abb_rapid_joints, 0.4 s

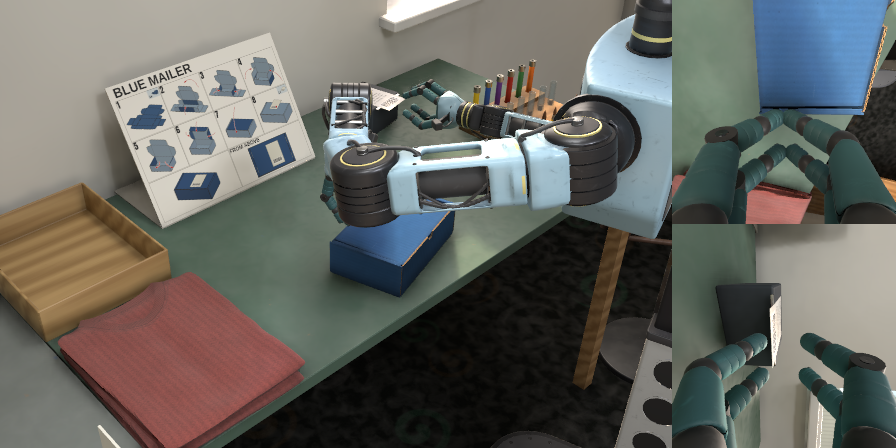R joints 7 16 15 68 127 -16 -116, 625 -441 892, 99 -8 -7, 7 0 100, 29, tips 19 -23 131, 19 22 131, -19 22 131, -19 -23 131. L joints 79 33 -90 93 80 -85 61, 484 108 947, 0 0 -100, -100 0 0, 0, tips 18 6 131, 19 -7 131, -19 -5 130, -19 9 130. Torso joints 759. Base. Camera -128 1197 1807, 41 -70 -58, -86 -51 0
T_ROB_R: MoveAbsJ [7.1,15.7,15.0,67.9,127.0,-16.5,-115.9], vmax, fine, tool0;
T_ROB_R: g_MoveTo 28.6;
T_ROB_R: Set_thumb [18.6,-22.6,131.1];
T_ROB_R: Set_index [18.6,22.3,131.1];
T_ROB_R: Set_middle [-18.6,22.1,130.7];
T_ROB_R: Set_ring [-18.6,-22.7,131.3];
T_ROB_L: MoveAbsJ [79.3,32.5,-90.1,93.4,80.4,-84.8,61.1], vmax, fine, tool0;
T_ROB_L: g_MoveTo 0.0;
T_ROB_L: Set_thumb [18.5,5.6,131.0];
T_ROB_L: Set_index [18.6,-7.0,131.0];
T_ROB_L: Set_middle [-18.6,-4.9,129.8];
T_ROB_L: Set_ring [-18.6,9.2,129.9];
Set_torso [758.8];
Set_base [0.0,0.0,0.0];

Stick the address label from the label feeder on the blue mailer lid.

T_ROB_R: MoveAbsJ [19.5,13.1,18.3,50.6,128.7,-22.0,-126.4], vmax, fine, tool0;
T_ROB_R: Set_middle [-18.6,22.2,130.7];
T_ROB_R: Set_ring [-18.6,-21.9,131.2];
T_ROB_L: MoveAbsJ [79.3,32.6,-90.0,93.5,80.5,-84.8,61.1], vmax, fine, tool0;
T_ROB_L: g_MoveTo 0.1;
T_ROB_L: Set_thumb [18.5,3.4,129.9];
T_ROB_L: Set_index [18.6,-3.0,129.0];
T_ROB_L: Set_middle [-18.6,-3.7,129.2];
T_ROB_L: Set_ring [-18.6,8.2,129.8];
